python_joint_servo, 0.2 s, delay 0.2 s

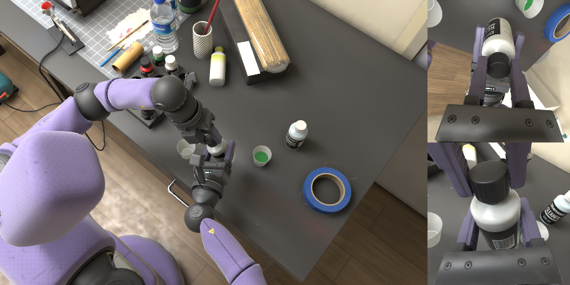R joints 89 60 -103 134 -23 -51 -104, 441 -81 109, 90 42 -11, 43 -80 42, 43. L joints 91 8 -53 89 -108 100 104, 422 -65 159, 20 -38 -90, 49 -76 42, 25. Torso joints 203. Camera 160 -294 920, 31 26 -91, 65 -76 0
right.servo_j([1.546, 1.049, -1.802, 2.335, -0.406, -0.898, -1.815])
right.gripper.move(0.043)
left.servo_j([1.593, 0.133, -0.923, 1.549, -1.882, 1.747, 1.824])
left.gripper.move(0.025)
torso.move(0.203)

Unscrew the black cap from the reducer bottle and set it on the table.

right.servo_j([1.549, 1.049, -1.804, 2.335, -0.401, -0.900, -1.821])
right.gripper.move(0.037)
left.servo_j([1.578, 0.115, -0.898, 1.545, -1.909, 1.781, 2.588])
left.gripper.move(0.000)
